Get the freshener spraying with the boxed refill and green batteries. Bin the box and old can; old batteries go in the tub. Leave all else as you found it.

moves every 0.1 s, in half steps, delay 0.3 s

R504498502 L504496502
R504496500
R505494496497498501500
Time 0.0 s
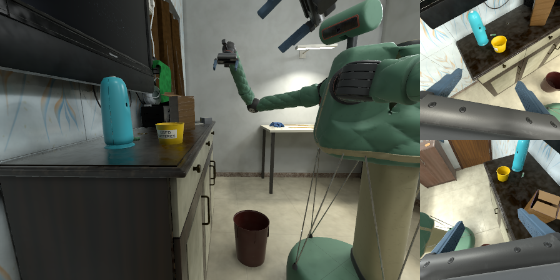C510 R522448523482568429402493518110e590499631 L537459366428562531562539568110e668488287

R508492490496496500500e498500499
R510488482493494501500e496490498
R513482475489492499500e499488502
R516478467485490499500e499484502
R517472464483490498500e495484497
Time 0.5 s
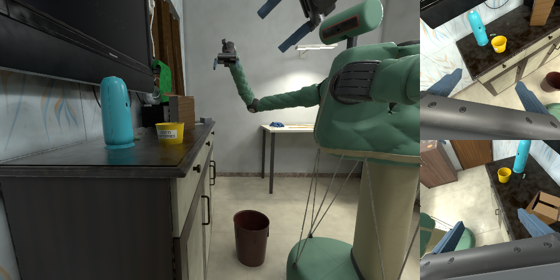C510 R522448522482567428402493517110e590498631 L538459366428562531562538568110e667488287

R520468459479488497500e495484497
R522464455477488496500e499480502
R523458453473488495500e499474502
R523450453470488493500e499474502
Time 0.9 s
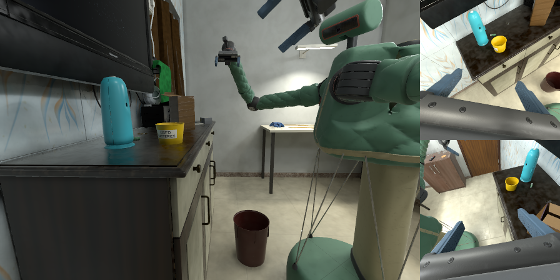C510 R525443515489559420401496510110e590495632 L538459366428562531562538568110e667488287

R521446454466490491500e499474502
R516442454465492490500e501468503
R510438457462496486500e499468502 Le494494499
R501434462461500483500e499468502
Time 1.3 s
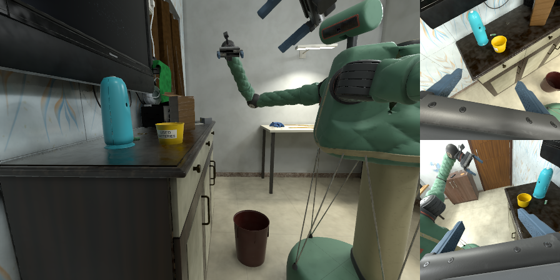C510 R529435504499542409400501501110e591489633 L538459366428562531562538568110e668488287

R491434470460504481500e502466501 Le492498498
R479434475460510478500e504464502
R466438483462516477500e505464503
R453442490463520473500e507462504
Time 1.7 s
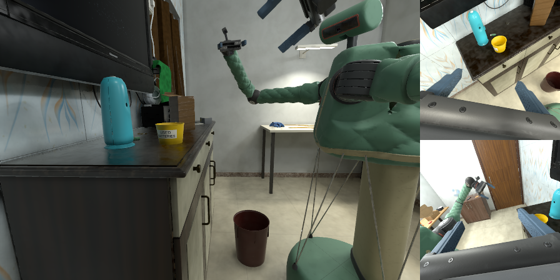C510 R531422494505515401401511496110e592480634 L538459366428562531562538568110e668487287

R439452499464524469500e506460501
R425464507468530467500e508458502
R415480517472536464500e510460503
R409496528476540464500e509460500
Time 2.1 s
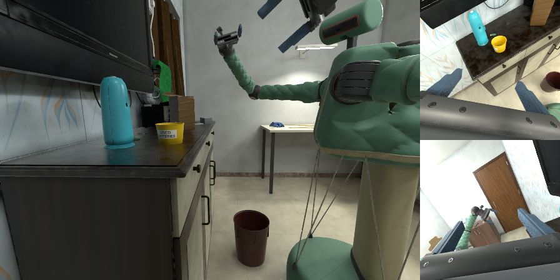C510 R523408490495486401404529501110e594471635 L538459366428562531562538568110e667488287

R406512538482542463500e511462501
R407528545487544461500e512462502
R412542552492546461500e512458500
R420556559497546460500e512460500
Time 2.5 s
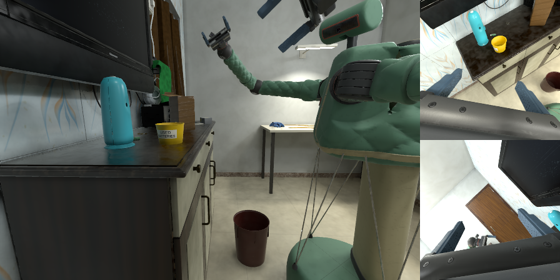C510 R506404492469472409415551513110e596461636 L537459366428562531562538568110e668487287

R430568565501546457500e512464500
R446576566505544457500e511462497
R462582566509540459500e513462498
R474586568513538459500e513464498
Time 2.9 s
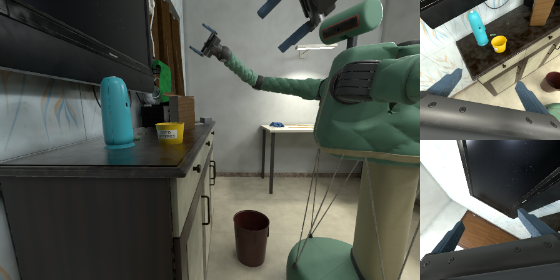C510 R483413504430481431446577534110e600453637 L537459366428562531562538568110e668487287

R489586567516534459500e511468497
R500582562515530460500e509470496
R511580559515528460500e507470495
R521576557517524461500e507472495
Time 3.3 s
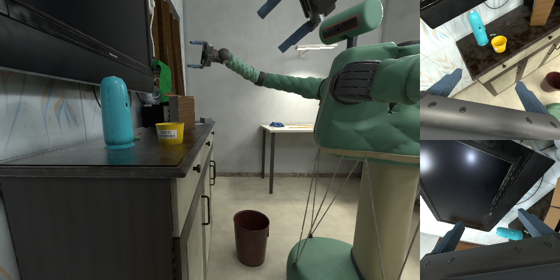C510 R473432519411510456485586550110e604446638 L538459366428562531562538568110e667488287

R528568554516520463500e505480496
R532562550515518465500
R533556543516516467500
R533546539514512471500
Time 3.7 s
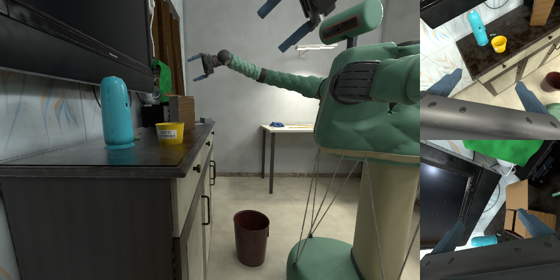C510 R474451532412541478521578559110e607440638 L537459366428562531562538568110e667488287

R534538534512510474500
R530530528509508480500
R527524522507506483500
R523516517505504487500
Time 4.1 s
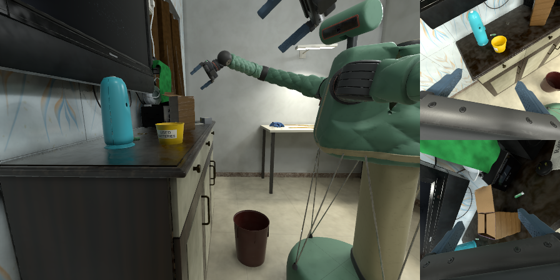C510 R481463541423563493546563562110e609436638 L537459366428562531562538568110e668487287

R515508510503502490500
R508502507
hold
hold
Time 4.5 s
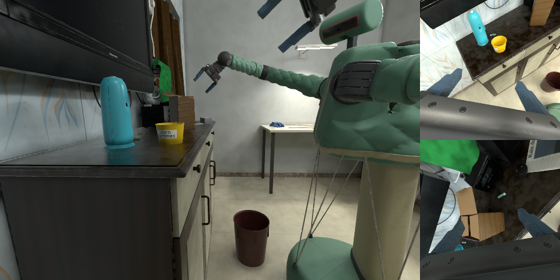C510 R486470546432573500557553563110e611434638 L538459366428562531562538568110e668487287

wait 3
R506494501
hold
hold
R504496502
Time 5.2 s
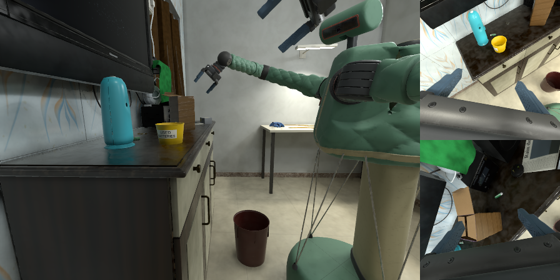C510 R487470547433574501558551563110e611434638 L537459366428562531562538568110e668487287

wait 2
B500503503
B499512512
B498523524
L501502489 B497532534
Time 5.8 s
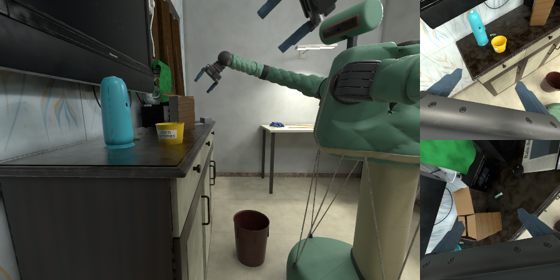C510 R488470547433574501558551563110e611434638 L537459366428562531562538568110e668487287

B496539541
B495544546
B494546548
B495545547
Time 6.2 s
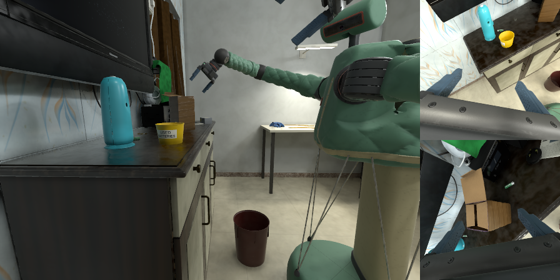C510 R482470532433574497554552566110e597434624 L541458353426562527559539571110e678488278

B496540542
B496533535
B498522524
B499511513
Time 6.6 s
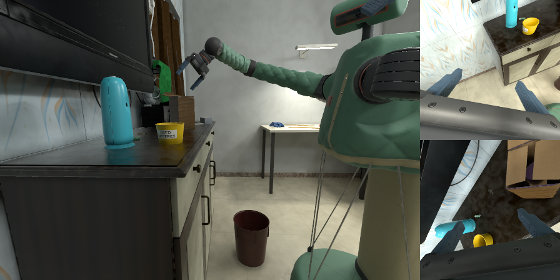C510 R470470477434574487543551574110e572434593 L556460310423562516547538580110e700488261

hold
hold
hold
hold
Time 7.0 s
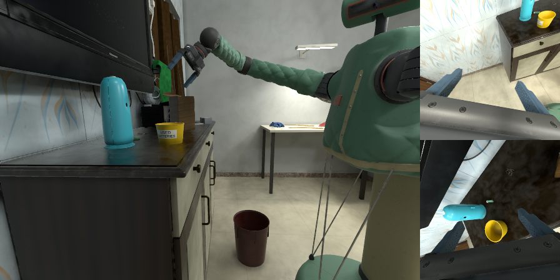C510 R467470452436574482538551577110e560434576 L566459292422562510541538583110e712487253

R503496495 L504500493
L502498501
L499494511502504501500
L494490519503508504500
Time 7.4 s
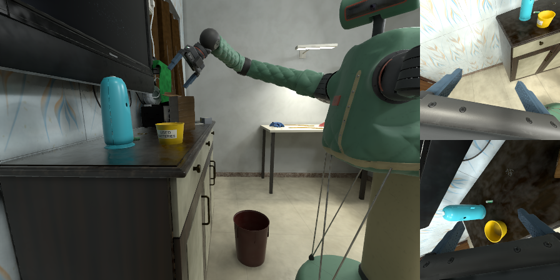C510 R467470453436574482537551577110e559434575 L566459293422562510541539583110e713488254

R503498504 L488488526504510505500e479496488
L483488532506516506500e475492487
L479484539508520507500e468492483
L477478547510522510500e462494482
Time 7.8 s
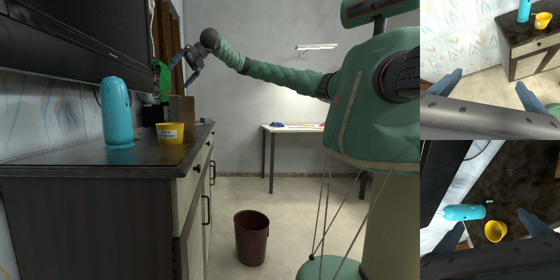C510 R467470453436574482538551577110e560434576 L565459294422561513543538582110e712488253

L473470554514526512500e458498477
L471464562517530514500e450498475
L471460566518530517500e447496476
L470452568520530518500e439496474
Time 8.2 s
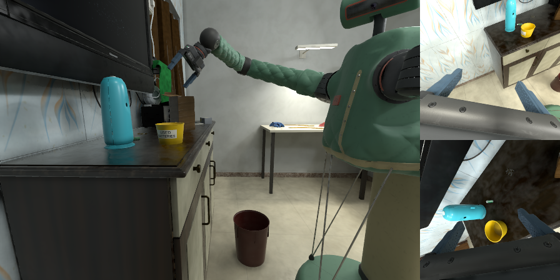C510 R467470453436574482537551577110e560434575 L560456302421556527552536578110e706487250

L470444568523530520500e435496473
L468436567527530522500e430496473
L467432564529528523500e425494475
L465424563532526524500e418494475
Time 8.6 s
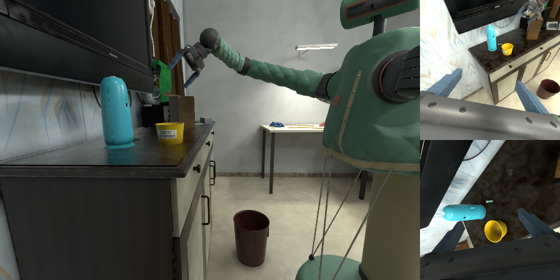C510 R467470453436574482538551577110e560434575 L554449314424543548563533570110e695487245

L462420557535522524500e414490478
L460420549536518522500e413490480
L455416541540514519500e407488483
L448418533541508518500e405486487
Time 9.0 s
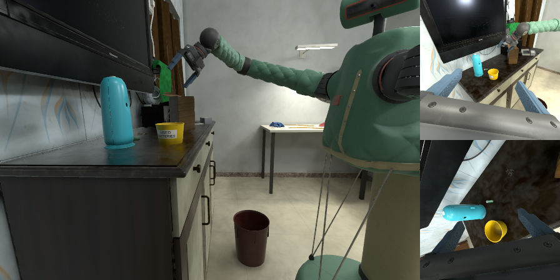C510 R467470453436574482538551577110e560434576 L545433330433515573573529561110e679485240

L440424526539504512500e401486489
L429430521539498508500e395486492
L420440518538494502500e394482497
L413454516533490498500e397482501
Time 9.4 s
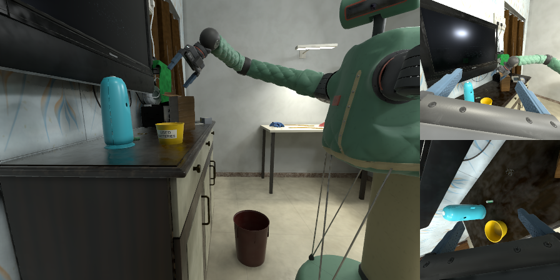C510 R467470453436574482538551577110e560434576 L534416338441485579576523561110e661483236

L406466517532484492500
L402482517527482485500
L399496522520482479500
L398510528513480475500
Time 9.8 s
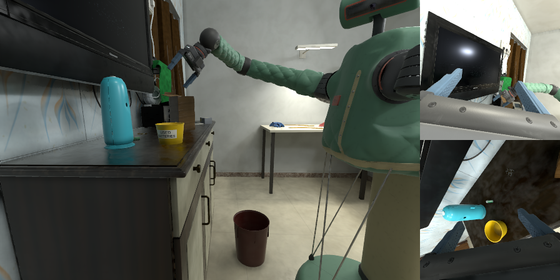C510 R467470453436574482538551577110e560434576 L516404342439463570574506567110e640479235

L400526532506480472500
L405542537502480467500
L413554542496482466500
L419564547488484464500
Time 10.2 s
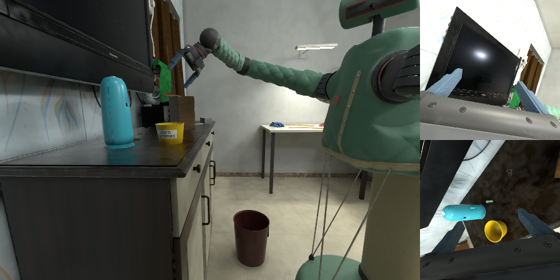C510 R467470453436574482538551577110e560434576 L492404346425463555563485576110e619474238

L428568547483488464500
L439574549479490463500
L451576548475494466500
L461572547473498467500e427480538
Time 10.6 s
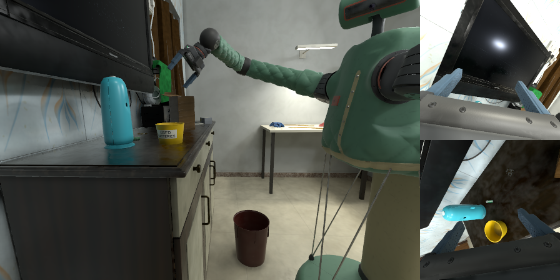C510 R467470453436574482538551577110e560434576 L472416355412485544547473584110e600468244

L470570547472500469500e432480536
L479568548471502470500e436476538
L487560541472504471500
L492554539473508474500
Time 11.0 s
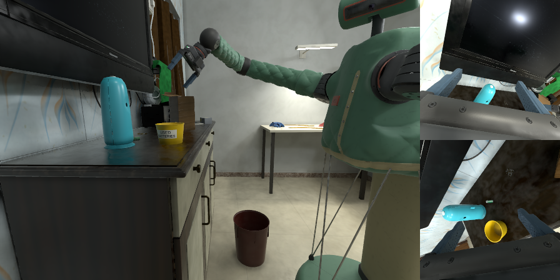C510 R467470453436574482538551577110e560434576 L460431364409512541537477590110e586463250

L499550536477510476500
L504540530479508480500
L506534526482508483500
L505526523485508485500
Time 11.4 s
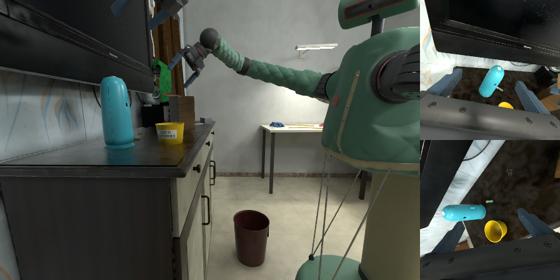C510 R467470453436574482538551577110e560434576 L455447373417541537536489593110e575457257

L506520519489506487500
L507514513491504491500
L506506510494504494500
L505500507
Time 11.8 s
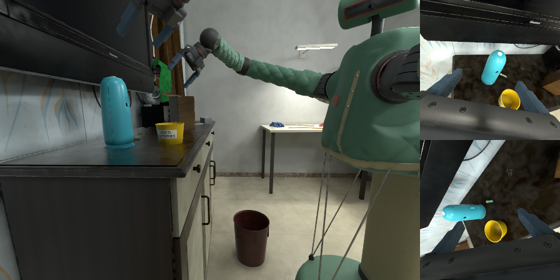C510 R467470453436574482538551577110e560434576 L455457380427559535542497591110e568455262

hold
hold
L502496501
hold
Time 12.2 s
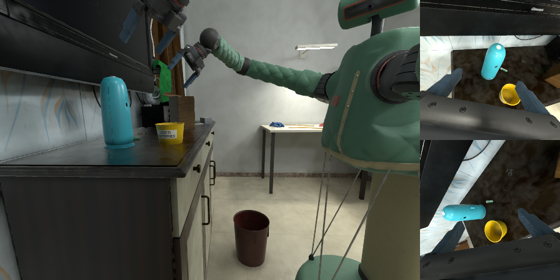C510 R467470453436574482538551577110e560434576 L456459382431564534544500590110e566454264

L504494502e494494506
L506492501
hold
L504496502
hold
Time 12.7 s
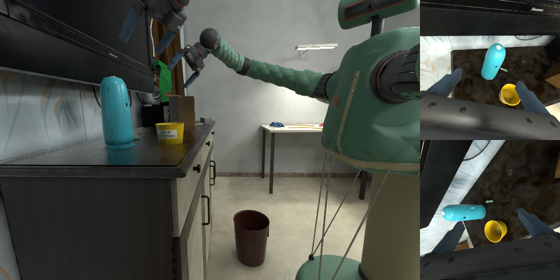C510 R467470453436574482538551577110e560434576 L456459382431564534544499590110e567453264

hold
R489502494495498497460 L490492510498500499460
R476506485490496497460 L475486521497502496460
R460514478485494494460 L458482534496502495460
R447520471481492492460 L446480541496502495460
